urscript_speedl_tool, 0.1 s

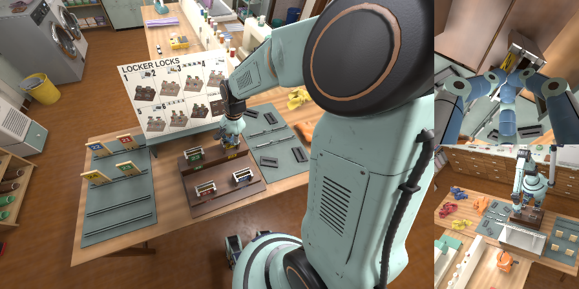R 58 550 390, 2 100 -1, -35 2 94, 1, tips 0 -9 147, 6 5 146, -6 5 146. Base. Camera 715, 0 83 56, 100 0 0

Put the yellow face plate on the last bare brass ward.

speedl(in_tool([-0.004, 0.005, 0.005, 0.00, 0.00, 0.00]), a=5)
rq_move(255)
set_thumb([0.000, 0.000, 0.000])
set_index([0.010, 0.022, 0.014])
set_middle([-0.005, 0.009, 0.006])
set_base([0.000, 0.000, 0.00])
